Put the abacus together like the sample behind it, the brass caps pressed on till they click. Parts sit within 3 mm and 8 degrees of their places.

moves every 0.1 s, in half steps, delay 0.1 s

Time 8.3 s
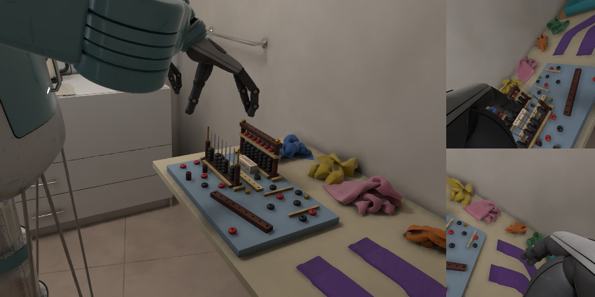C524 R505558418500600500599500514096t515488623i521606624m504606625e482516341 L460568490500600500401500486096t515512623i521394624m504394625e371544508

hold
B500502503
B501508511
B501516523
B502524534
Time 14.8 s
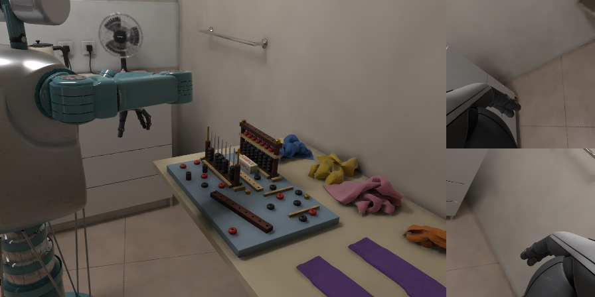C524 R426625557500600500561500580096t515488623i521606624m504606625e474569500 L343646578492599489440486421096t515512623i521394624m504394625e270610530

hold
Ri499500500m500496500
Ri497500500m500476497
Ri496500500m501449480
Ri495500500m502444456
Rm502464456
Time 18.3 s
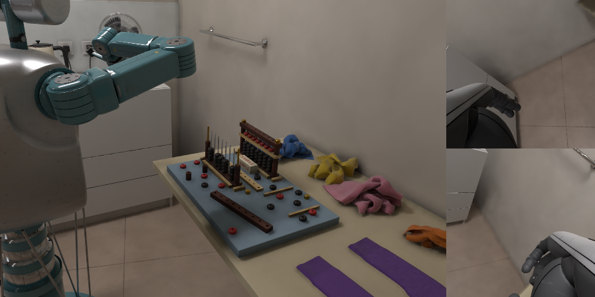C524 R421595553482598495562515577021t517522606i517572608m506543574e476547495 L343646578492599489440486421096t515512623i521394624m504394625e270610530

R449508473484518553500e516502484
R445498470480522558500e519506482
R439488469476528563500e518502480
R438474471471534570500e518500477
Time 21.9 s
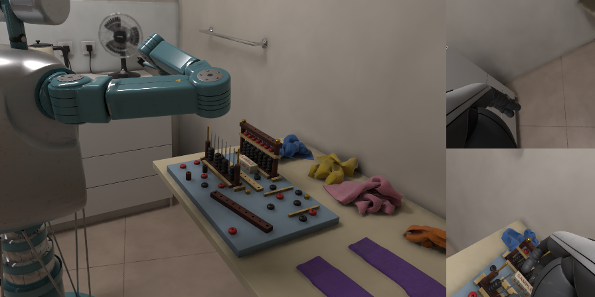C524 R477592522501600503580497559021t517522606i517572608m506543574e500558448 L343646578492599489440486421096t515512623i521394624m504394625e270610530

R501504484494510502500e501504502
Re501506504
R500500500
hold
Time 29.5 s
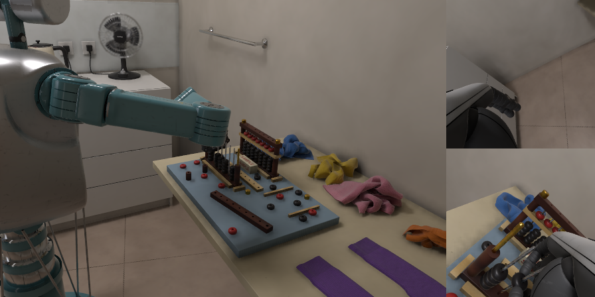C524 R502632529500600500588500548009t518530606i518564607m507544563e499576445 L343646578492599489440486421096t515512623i521394624m504394625e270610530

hold
hold
hold
Rt500503499i500497499
R500498500t499500500i500499500
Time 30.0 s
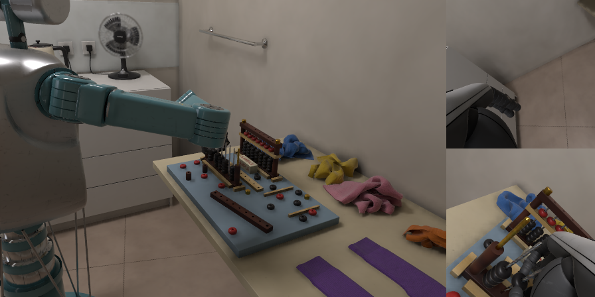C524 R502634529500600500588500548009t518530606i518564607m507544563e499577445 L343646578492599489440486421096t515512623i521394624m504394625e270610530

Rt500499500i500501500
R500496500t500498500i500502499
R500496500t500497501
R502492499t500496501i500503500
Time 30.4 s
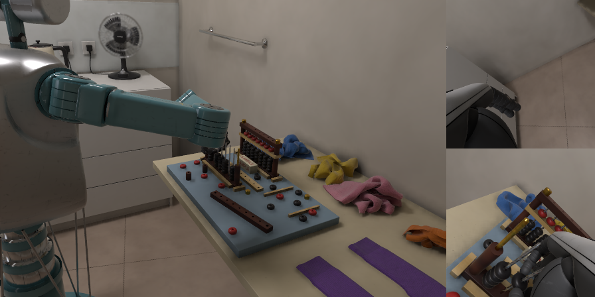C524 R502633529500600500588500548011t517528607i518566607m507544563e499577445 L343646578492599489440486421096t515512623i521394624m504394625e270610530

R500478500t499493501i499506500m500499504
R500460500m500500506
R500434500t500497499m500500506
R502414496m500500506
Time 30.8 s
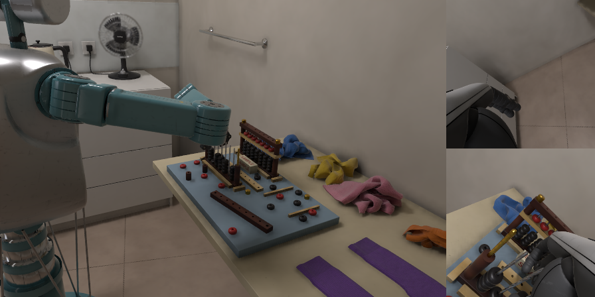C524 R502625528500600500588500548021t516522607i517572607m507544568e499574445 L343646578492599489440486421096t515512623i521394624m504394625e270610530

R513406481t500500499m500500505e505456479
R527416459m500500504
R543440436
R554468420
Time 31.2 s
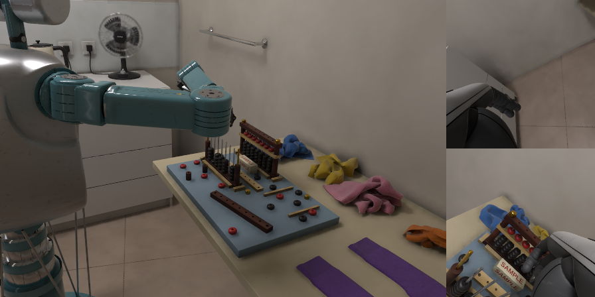C524 R506609523500600501588500548021t517522606i517572607m507544573e500567440 L343646578492599489440486421096t515512623i521394624m504394625e270610530

R559490414
R560504411m500500501
R560514411
R561518413
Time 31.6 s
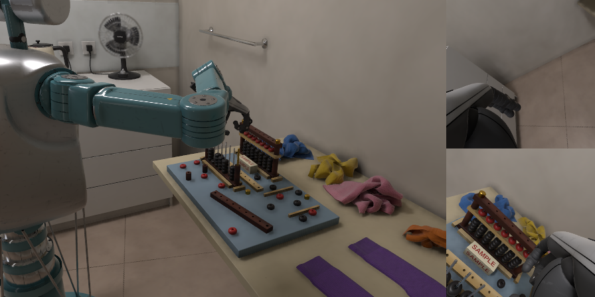C524 R518607504500600500588500548021t517522606i517572607m507544574e497565421 L343646578492599489440486421096t515512623i521394624m504394625e270610530

R561522413
R561524413
R558532412
R558538415
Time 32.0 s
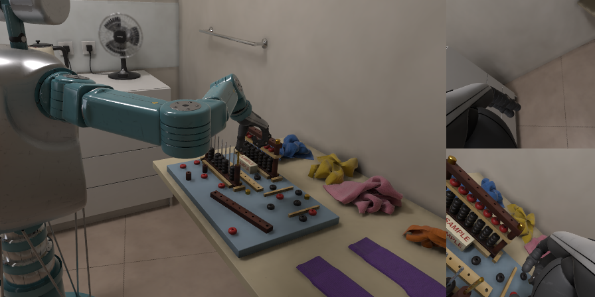C524 R533613484500600500588500548021t517522606i517572607m507544574e488563402 L343646578492599489440486421096t515512623i521394624m504394625e270610530

R554548420
R550558428
R537576445
R525586465
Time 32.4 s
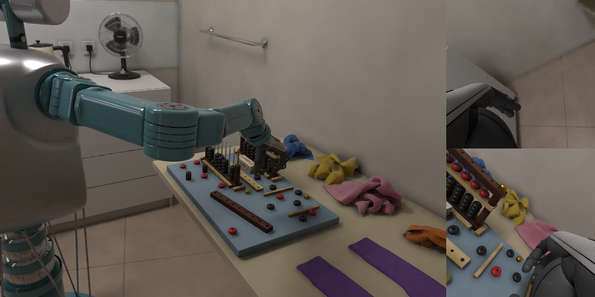C524 R542623470500600500588500548021t517522606i517572607m507544574e484562396 L343646578492599489440486421096t515512623i521394624m504394625e270610530

R513584484
R504572495
R498552501
R498534501
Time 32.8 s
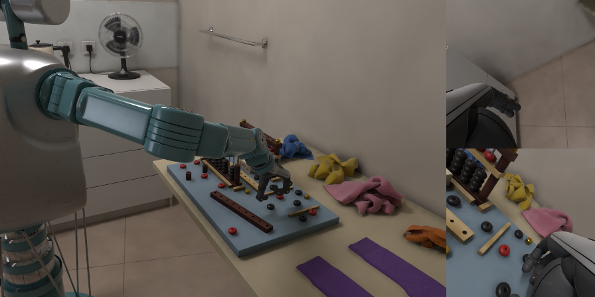C524 R545640466500600500588500548021t517522606i517572607m507544574e485564398 L343646578492599489440486421096t515512623i521394624m504394625e270610530

R500516500
hold
R500500500
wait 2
R498510501t501506500i500495501
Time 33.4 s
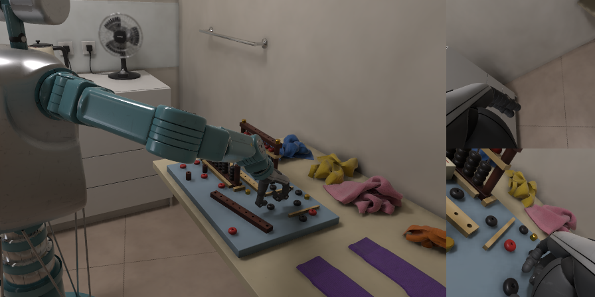C524 R545643466500600500588500548021t517522606i517572607m507544574e486565399 L343646578492599489440486421096t515512623i521394624m504394625e270610530

R498520501t501511500i501489501
R498524501t500502500i500499500m500500499
R500520500i500499500m499500500
R500512500t500499500i500496500
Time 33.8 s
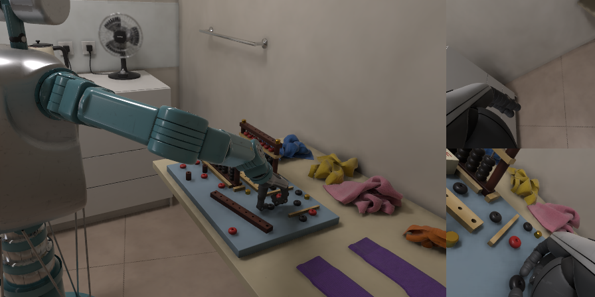C524 R544647467500600500588500548012t517528607i517566608m507544574e487566400 L343646578492599489440486421096t515512623i521394624m504394625e270610530

Ri500495500
Rt501504500i501495500
Ri500499500
Rt500502499i500497499m501500500
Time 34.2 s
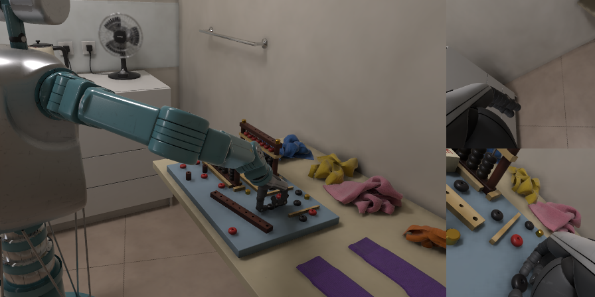C524 R544647467500600500588500548011t517528607i518564608m506544574e487566401 L343646578492599489440486421096t515512623i521394624m504394625e270610530

R499498498t500503498i501495498m501500497
R500486500t500505498i501493497
R500466503i501494497m500500497
R496438505t500506498i501493497m500500497
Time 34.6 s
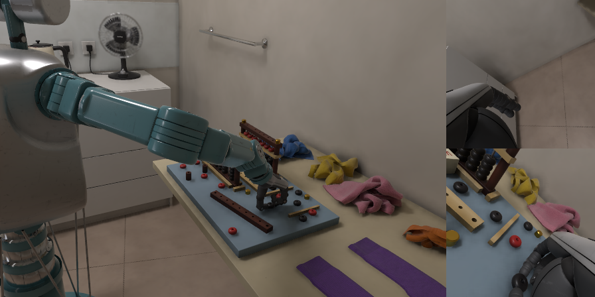C524 R544646467500600500588500548009t517529606i518563608m507544572e487566400 L343646578492599489440486421096t515512623i521394624m504394625e270610530

R493414510m500500497
R487404519m500500497e488494484 Le501500502
R480406531m500500497
R469414546
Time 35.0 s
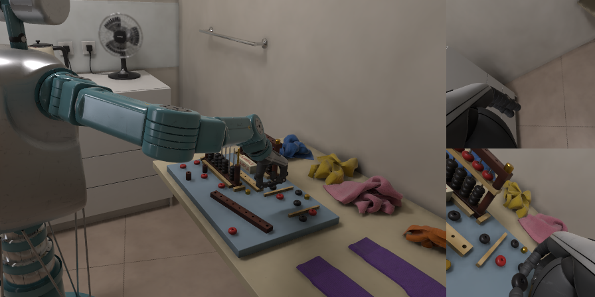C524 R542628470500600501588500548008t517530606i518563608m507544568e484563397 L343646578492599489440486421096t515512623i521394624m504394625e270610530

R460424558m500500497
R454438570
R449454577m500500497
R446470583
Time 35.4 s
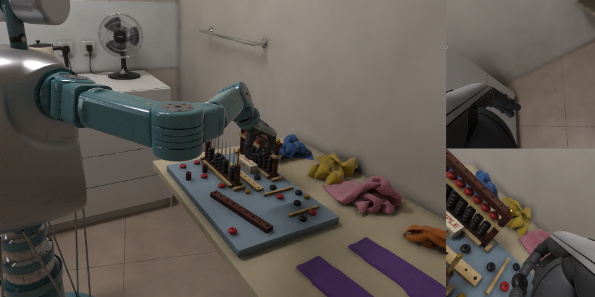C524 R533613483500600500588500548008t517530606i518563608m507544565e487563400 L343646578492599489440486421096t515512623i521394624m504394625e270610530

R442482585
R442494588m500501499
R442498588
R442502588e530504587
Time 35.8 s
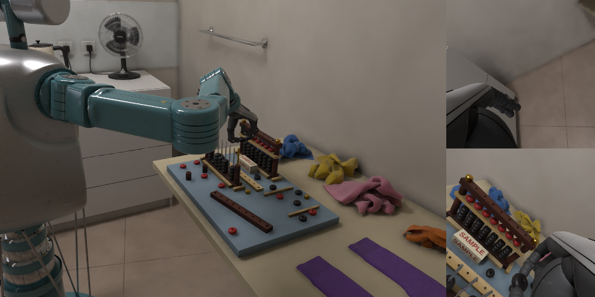C524 R520609503500600500588500548009t517530606i518563608m507545563e495566417 L343646578492599489440486421096t515512623i521394624m504394625e270610530

R442502588
R441500586
R445502581
R454510570
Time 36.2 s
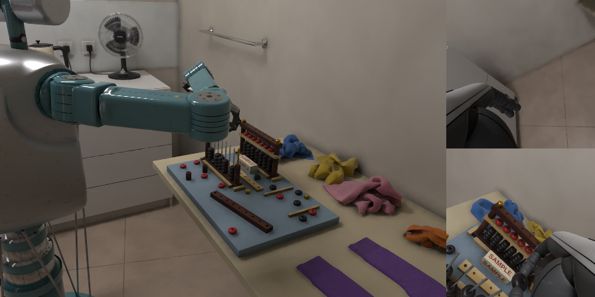C524 R509610519500600500588500548009t517530606i518563608m507545563e499566432 L343646578492599489440486421096t515512623i521394624m504394625e270610530

R465516554
R478522531
R489522513
R498516501
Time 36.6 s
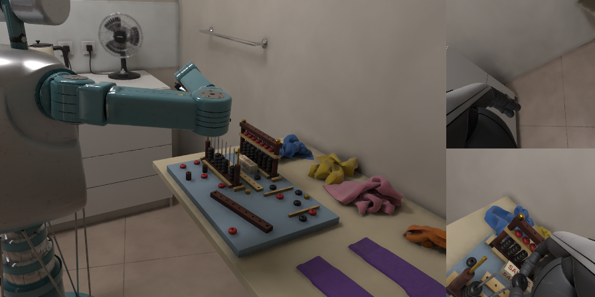C524 R502613529500600500588500548009t517530606i518563608m507545563e500569445 L343646579492599489440486421096t515512623i521394624m504394625e270610530

R500506500
hold
hold
R501506502
R501512502
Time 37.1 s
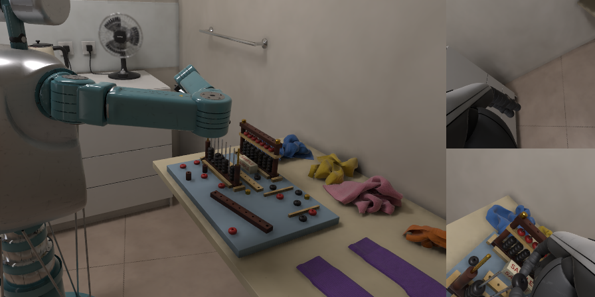C524 R502615529500600500588500548009t517530606i518563608m507545563e500570445 L343646578492599489440486421096t515512623i521394624m504394625e270610530

R500518500
R502526499e499504498
R502544499e499510498
R500556500e498518501
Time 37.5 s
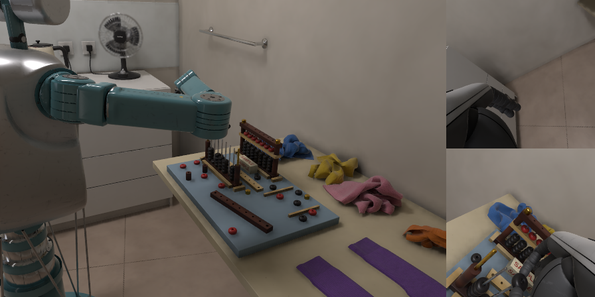C524 R502619529500600500588500548009t517530606i518563608m507545563e500571445 L343646578492599489440486421096t515512623i521394624m504394625e270610530

R500562500
R500556500
R500540500
R500524500
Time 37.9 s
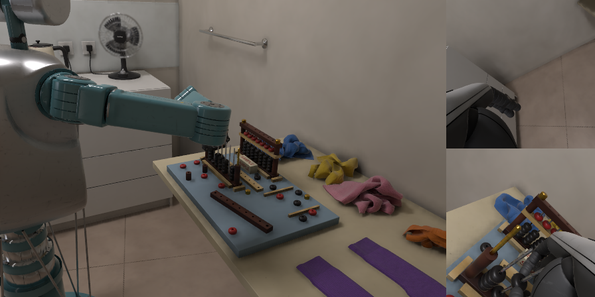C524 R502632529500600500588500548009t517530606i518563608m507545563e499575445 L343646578492599489440486421096t515512623i521394624m504394625e270610530

R500512500
hold
hold
hold
Rt500502499i500497499
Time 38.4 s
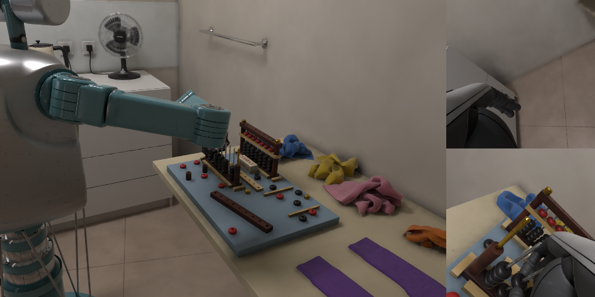C524 R502634529500600500588500548009t517530606i518563608m507545563e499577446 L343646578492599489440486421096t515512623i521394624m504394625e270610530

R500498500t501500500i500499500
Rt500499500i500501500
R500496500t500498500i500501499
R500496500t499497500i500502499
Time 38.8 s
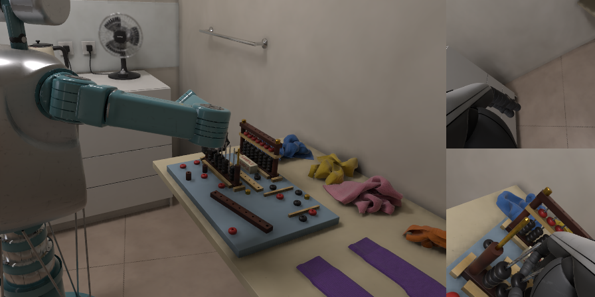C524 R502633529500600500588500548010t518529607i517564608m507545563e499577445 L343646578492599489440486421096t515512623i521394624m504394625e270610530

R500492500t499496501i499503500
R500478500t499492500i499508500m500499504
R500458500t499495500m500498507
R503432498t500497499i500504499m500499509
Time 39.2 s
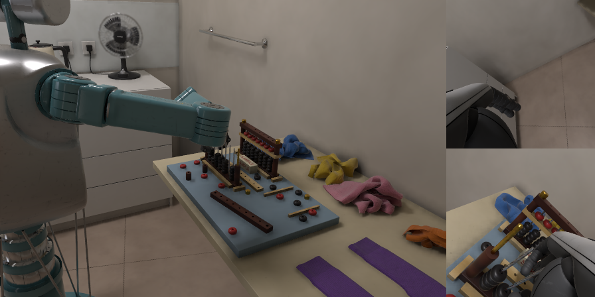C524 R502630529500600500588500548019t517523607i517570608m507544565e499576445 L343646578492599489440486421096t515512623i521394624m504394625e270610530

R509412491500502500500i500501500e505460489
R530416474m500501505
R554434452
R571462435500502500500
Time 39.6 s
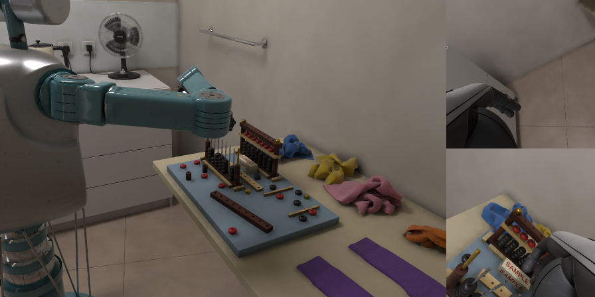C524 R507613525500600501588500547021t517522606i517572608m507544573e500569442 L343646579492599489440486421096t515512623i521394624m504394625e270610530

R581482428500504500500
R583498427
R582508425500504500500
R582512425
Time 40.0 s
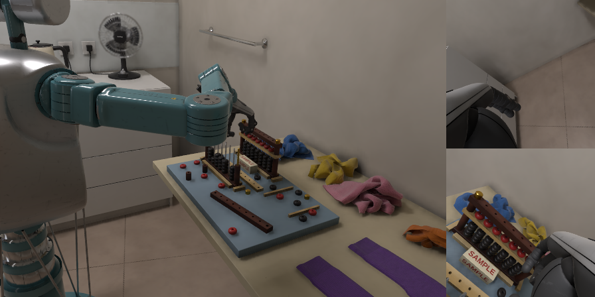C524 R523610510500600500589500546021t517522606i517572608m507544574e498567427 L343646578492599489440486421096t515512623i521394624m504394625e270610530

R583512427500504500500
R583514427
R583516427500504500500
R580520426
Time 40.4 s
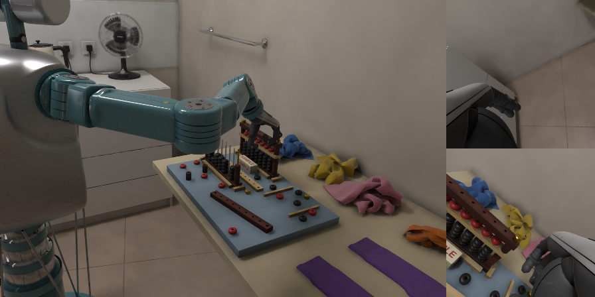C524 R541613494500600500590500544021t517522606i517572608m507544574e495566415 L343646578492599489440486421096t515512623i521394624m504394625e270610530

R578524427
R578536430499504498500
R573550436
R556570451
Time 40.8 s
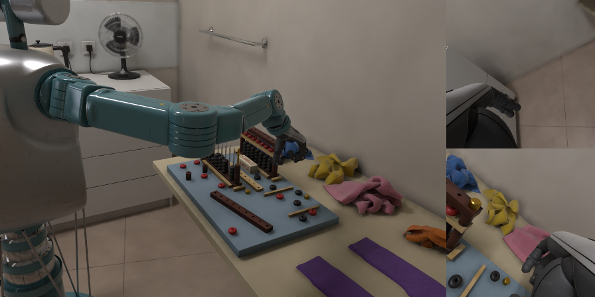C524 R558619479500600500591500541021t517522606i517572608m507544574e493566410 L343646578492599489440486421096t515512623i521394624m504394625e270610530

R539584465500502500500
R519584482e505512514
R505574494e506510515
R500554500
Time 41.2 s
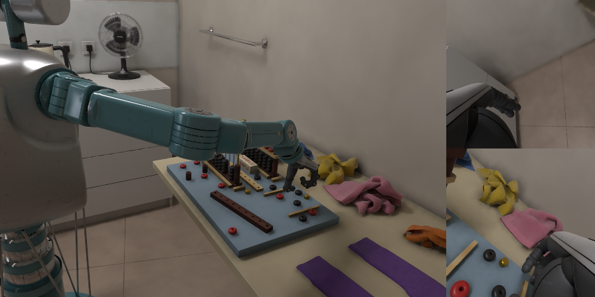C524 R565636473499600500591501541021t517522606i517572608m507544574e493569412 L343646578492599489440486421096t515512623i521394624m504394625e270610530

R498538501
R500518500
hold
hold
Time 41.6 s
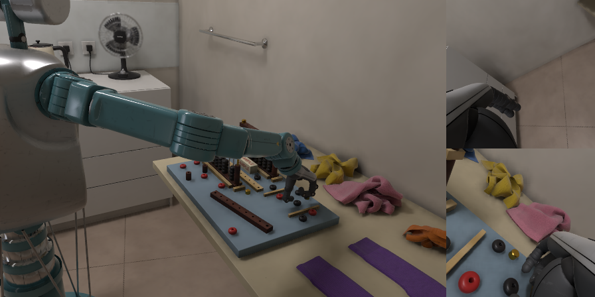C524 R565643473499600500591500541021t517522606i517572608m507544574e494571414 L343646578492599489440486421096t515512623i521394624m504394625e270610530

R498510501t500503500i500497500
R498522501t501508500i501491500
R498524501t500506500i500499499
R500520500t500502499i500498499m500500499
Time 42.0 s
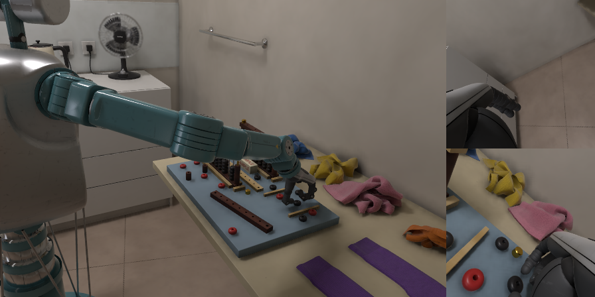C524 R565646473499600500591500541013t517527606i517567608m507544574e494572415 L343646578492599489440486421096t515512623i521394624m504394625e270610530

Rt500500499i500496500m499500500
R500504500t500501500i500496500
Rt501502501i501496501m500500501
Rt500503501i500496500
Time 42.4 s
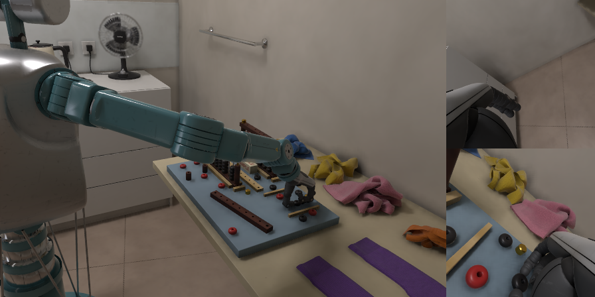C524 R565648473500600500591500541012t517527606i517565608m506544574e494572416 L343646578492599489440486421096t515512623i521394624m504394625e270610530

Rt500500499i500498500
R499498498t500502498i500497498m500500498
R497484500t500504498i501495497m500500497
R497464502
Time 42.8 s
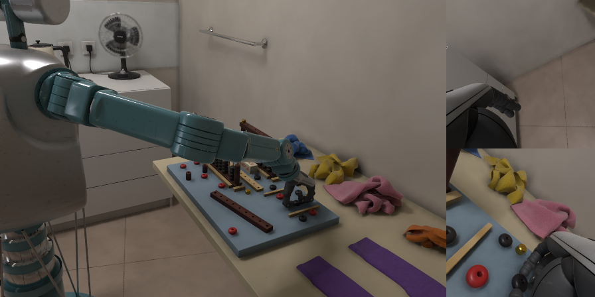C524 R564647473499600500591501541010t517528606i518563608m506544573e494572416 L343646578492599489440486421096t515512623i521394624m504394625e270610530

R493436507t501505499i501494498m500500497
R486414515502498499500m500500497
R471406525m500500497
R458412537500498500500t500505498m500500497
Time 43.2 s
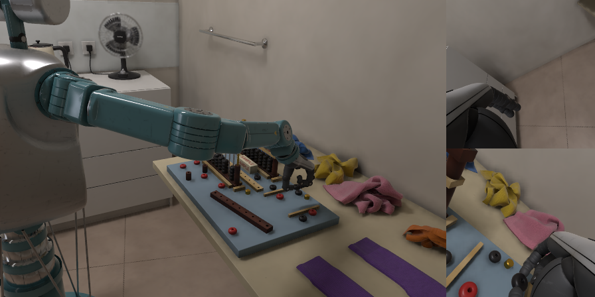C524 R562633475500600501591500541009t518529606i518563608m506544569e493569412 L343646578492599489440486421096t515512623i521394624m504394625e270610530

R445424551498496501500
R437438559m500500497
R429452565500498500500
R424466569500498500500m500500497
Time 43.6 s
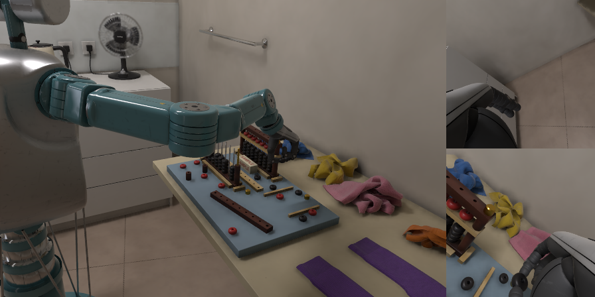C524 R550617486500600500590500543009t518530606i518563608m506544566e493566411 L343646578492599489440486421096t515512623i521394624m504394625e270610530

R422476573500496500500
R422484573501496502500e516498540
R419490572500496503500m500501498e517496544
R419490572
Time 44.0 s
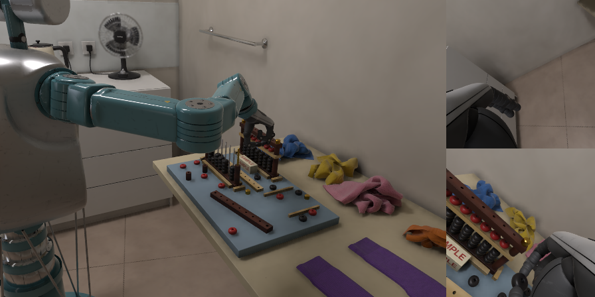C524 R533613501500600501589500545008t518530606i518563608m506544564e495566416 L343646578492599489440486421096t515512623i521394624m504394625e270610530

R420492574500496500500
R420494574
R419494572
R424496569500498503500
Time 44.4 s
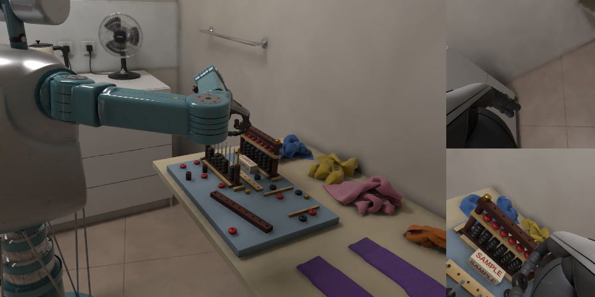C524 R516611516500600500589500547009t518530606i518563608m506545562e499567429 L343646578492599489440486421096t515512623i521394624m504394625e270610530

R434502559e506500567
R447510547500498500500e502500555
R468518528
R486522512
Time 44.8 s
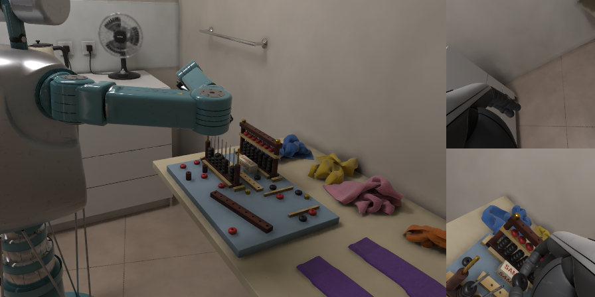C524 R502613528500600500588500548009t518530606i518563608m506545562e500568445 L343646579492599489440486421096t515512623i521394624m504394625e270610530

R497516502
hold
hold
hold
R503506500
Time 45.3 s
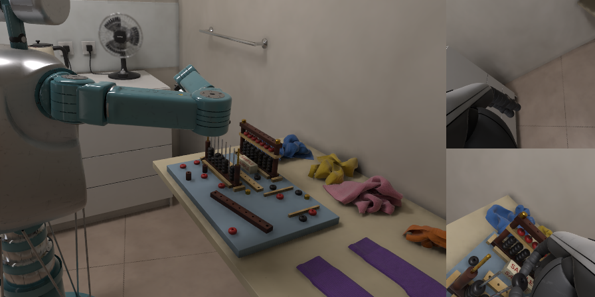C524 R502615529500600500588500548009t518530606i518563608m506545562e500569445 L343646578492599489440486421096t515512623i521394624m504394625e270610530

R503512500
R500518500
R500526500
R500542500
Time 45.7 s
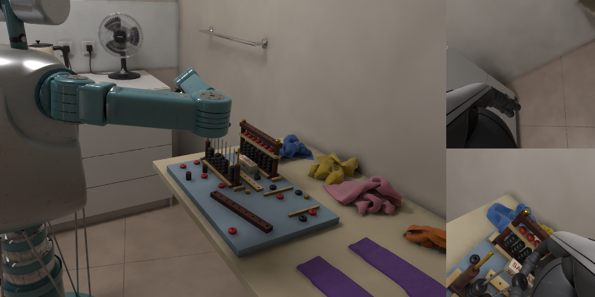C524 R502617529500600500588500548009t518530606i518563608m506545562e500570445 L343646578492599489440486421096t515512623i521394624m504394625e270610530

R500558500
R500562500
R500554500
R500540500
